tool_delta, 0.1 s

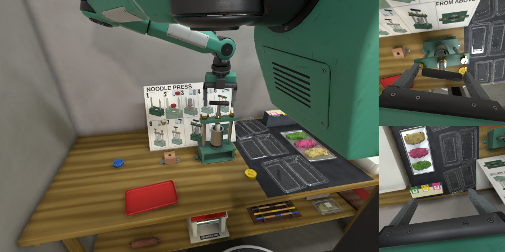R 443 220 854, 0 100 0, -99 0 -17, 110. L 114 313 683, 2 100 1, 99 -1 -13, 96. Base. Camera 1346, -1 52 85, 100 2 0

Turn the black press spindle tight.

R500500500 L501500500500500500500 B500500500
